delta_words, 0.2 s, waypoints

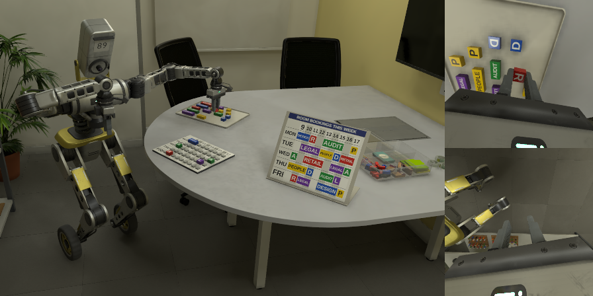R -464 723 1621, 0 100 0, 48 0 -88, 35. L -7 827 2205, 0 100 0, -63 0 -77, 23. Base. Camera 896, 2 44 90, 100 -4 0

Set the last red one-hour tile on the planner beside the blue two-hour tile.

R right 0 L left 8 up 19 near 41 cw 20 close 23 B500500500
